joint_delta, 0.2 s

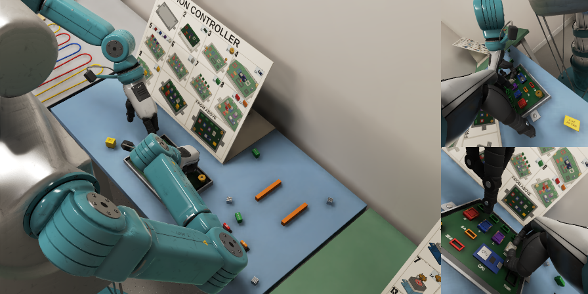R joints 44 17 -81 105 7 -85 80, 395 -1 820, -4 4 -100, 100 5 -4, 4, tips 18 32 107, 18 58 108, 7 44 63. L joints 84 48 -109 106 105 -38 -47, 383 138 880, -6 1 -100, 0 100 1, 67, tips 15 9 124, 15 -101 125, 6 -44 74. Torso joints 351. Base. Camera -57 -648 1917, 42 47 -78, 76 -65 1

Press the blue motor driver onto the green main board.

R502500503507504493498502t500498500i500502500m500500500 L500500500501500500501484t500488501i500512500m500500499 B500500500
